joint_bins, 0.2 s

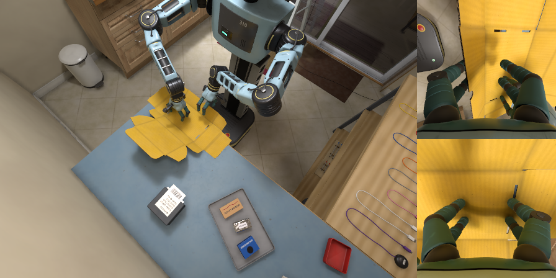R joints 77 24 -103 90 -105 72 -19, 460 -59 17, 5 0 -100, 0 -100 0, 70, tips 18 -43 131, 19 43 131, -19 43 130, -19 -43 130. L joints 89 21 -120 127 -133 77 117, 359 45 51, 42 1 -91, 91 0 42, 48, tips 19 30 131, 19 -34 132, -19 -34 131, -19 30 131. Torso joints 728. Base. Camera 779 396 963, -31 -23 -93, -66 75 3

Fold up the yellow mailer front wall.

128 128 128 128 128 128 128 159 128 128 128 128 128 128 128 128 129 128 128 128 132 133 137 104 165 114 90 76 128 128 128 128 129 128 128 129 128 128 128 128 128 128 128 128
